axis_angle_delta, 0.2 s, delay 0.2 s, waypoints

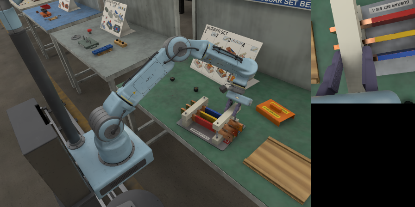R 537 -226 128, -61 -5 -79, -9 100 0, 29. Camera -119 -666 824, 42 65 -63, 78 -62 -12

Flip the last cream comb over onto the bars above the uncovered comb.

position: 0.0 0.0 -0.6; rotation: -0.80 -0.60 0.01 0.5; gripper: 0.0
